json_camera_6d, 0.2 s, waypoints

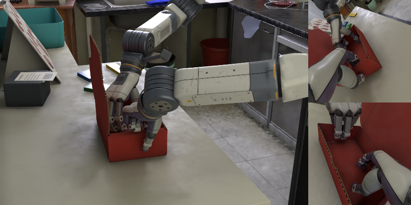R -68 58 1170, 12 95 28, -59 29 -75, 48, tips 15 16 124, 23 78 126, 6 79 125, -10 40 66, -22 39 60. L -22 95 1036, -13 88 46, 25 48 -84, 5, tips 15 -36 123, 23 -56 123, 6 -56 123, -10 -43 56, -22 -42 51. Base. Camera 1311, 0 -92 -39
{"right": {"position": [-0.068, 0.058, 1.170], "rotation": [0.797, 0.074, -0.599, -0.591, 0.293, -0.751], "gripper": 0.048, "thumb": [0.015, 0.016, 0.124], "index": [0.023, 0.078, 0.126], "middle": [0.006, 0.079, 0.125], "ring": [-0.010, 0.040, 0.066], "little": [-0.022, 0.039, 0.060]}, "left": {"position": [-0.022, 0.095, 1.036], "rotation": [0.960, -0.003, 0.281, 0.248, 0.481, -0.841], "gripper": 0.005, "thumb": [0.015, -0.036, 0.123], "index": [0.023, -0.056, 0.123], "middle": [0.006, -0.056, 0.123], "ring": [-0.010, -0.043, 0.056], "little": [-0.022, -0.042, 0.051]}, "base": [0.000, 0.000, 0.000]}

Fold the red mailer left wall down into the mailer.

{"right": {"position": [-0.066, 0.073, 1.179], "rotation": [0.797, 0.065, -0.600, -0.586, 0.322, -0.744], "gripper": 0.058, "thumb": [0.013, 0.012, 0.125], "index": [0.024, 0.078, 0.126], "middle": [0.006, 0.089, 0.128], "ring": [-0.010, 0.040, 0.065], "little": [-0.021, 0.039, 0.059]}, "left": {"position": [-0.022, 0.114, 1.042], "rotation": [0.961, -0.017, 0.276, 0.248, 0.493, -0.834], "gripper": 0.000, "thumb": [0.016, -0.051, 0.118], "index": [0.022, -0.053, 0.122], "middle": [0.006, -0.052, 0.120], "ring": [-0.010, -0.043, 0.056], "little": [-0.021, -0.042, 0.051]}, "base": [0.000, 0.000, 0.000]}
